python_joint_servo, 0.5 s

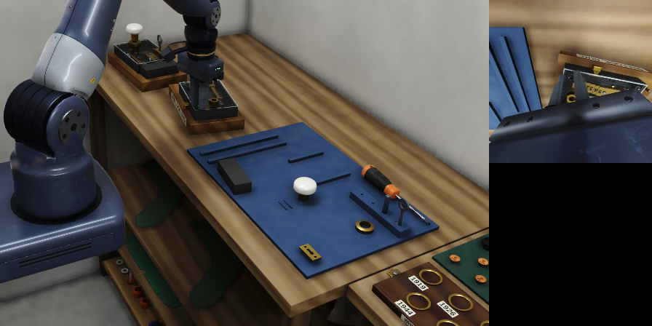R joints -30 42 85 0 53 -168, 470 234 73, 0 0 -100, -31 95 0, 15. Torso joints 526. Base. Camera -147 -972 755, 45 72 -53, 87 -50 7
arm.servo_j([-0.518, 0.730, 1.486, -0.001, 0.926, -2.938])
arm.gripper.move(0.015)
torso.move(0.526)
base.move(0.000, 0.000, 0.000)

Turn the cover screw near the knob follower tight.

arm.servo_j([-0.517, 0.731, 1.484, 0.002, 0.928, -2.459])
arm.gripper.move(0.000)
